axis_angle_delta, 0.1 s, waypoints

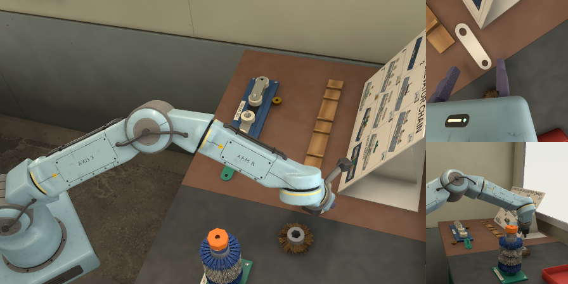R 720 -348 56, 52 6 -85, 31 -94 12, 72. Base. Camera 245 -832 1056, 26 61 -75, 87 -49 -10

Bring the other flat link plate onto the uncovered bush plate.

position: 1.2 1.4 -0.7; rotation: 0.22 0.19 0.96 13.1; gripper: 7.1
base: 0.0 0.0 0.0
